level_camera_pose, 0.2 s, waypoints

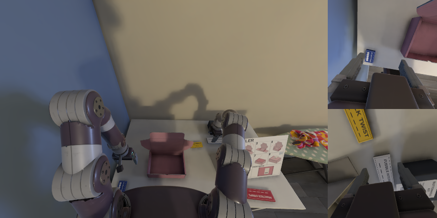R 389 795 517, 0 100 0, 0 0 100, 77. L -213 679 272, 0 100 0, 100 0 -2, 94. Base. Camera 1650, 0 69 73, 100 0 0
R597699379500600500500500600077 L447670318500600500600500498094 B500500500

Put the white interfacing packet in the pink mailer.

R597707379500600501500499600077
